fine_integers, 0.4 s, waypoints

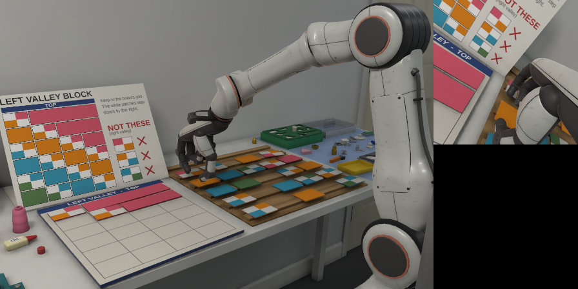R 664 16 40, 0 0 -100, 100 -2 0, 33, tips 22 28 161, 22 104 162, 9 62 105, -14 57 94, -30 55 84. Base. Camera -243 666 479, 75 -60 -30, -62 -78 2
66379,1602,4047,22409,22006,-18,3348,2209,2828,16098,2195,10446,16230,884,6165,10517,-1400,5708,9388,-3025,5544,8441,0,0,0

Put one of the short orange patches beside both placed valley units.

66541,-2230,3601,22588,21953,-270,3386,2166,2811,16096,2205,10434,16179,886,6158,10485,-1406,5722,9324,-3073,5619,8383,-5,4,-1
